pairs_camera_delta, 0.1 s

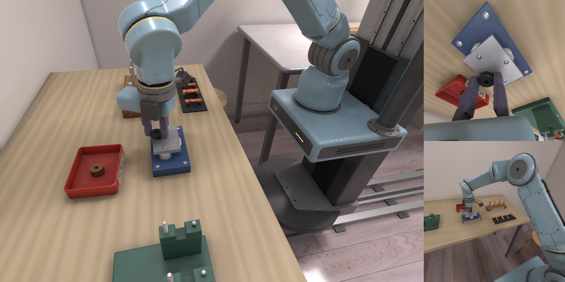R -104 -19 510, -4 77 64, 97 18 -16, 25. Base. Camera 384, 4 -76 -64

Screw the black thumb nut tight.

position x=-3 y=+4 z=-5 rotation rx=-1.0 ry=+21.0 rz=+17.7 grip=-8 | base forward=+0 left=+0 turn_left=+0.0
